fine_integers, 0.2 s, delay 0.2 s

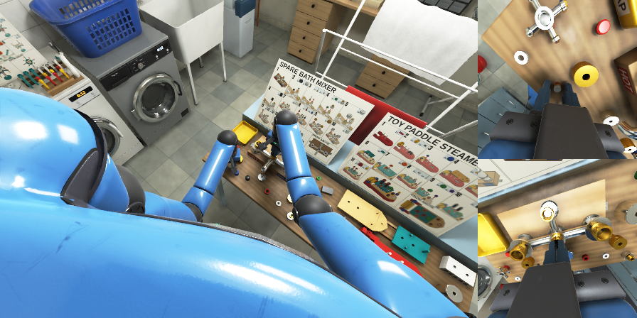R 557 48 108, 0 0 -100, -38 -92 0, 5. L 457 225 24, 0 0 -100, 46 -89 0, 28. Base. Camera 90 25 868, 44 18 -88, 39 -92 0
55698,4786,10816,-30799,6115,-41,497,45706,22506,2367,30507,7386,8,2840,0,0,0

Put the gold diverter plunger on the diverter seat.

55720,4791,10783,-30795,6115,-59,3097,45647,22473,2329,30507,7385,7,940,-15,-1,0
